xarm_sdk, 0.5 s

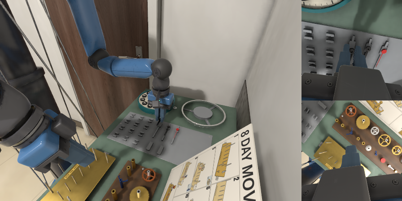R 346 -219 189, 34 31 -89, 67 -74 0, 0. L 432 120 48, 0 0 -100, 99 -14 0, 11. Base. Camera 544 -371 477, -25 79 -56, 96 29 -2
right.set_servo_cartesian([345.6, -219.2, 189.0, -180.0, -27.1, 42.1])
right.set_gripper_position(0)
left.set_servo_cartesian([431.9, 120.1, 47.8, 179.9, -0.1, 81.8])
left.set_gripper_position(103)
base.move(0.0, 0.0, 0.0)

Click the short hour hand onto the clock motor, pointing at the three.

right.set_servo_cartesian([345.2, -219.1, 189.1, -180.0, -27.1, 42.1])
left.set_servo_cartesian([397.0, 210.3, 79.9, 180.2, 0.2, 81.3])
left.set_gripper_position(0)
base.move(-0.1, -0.1, 0.0)
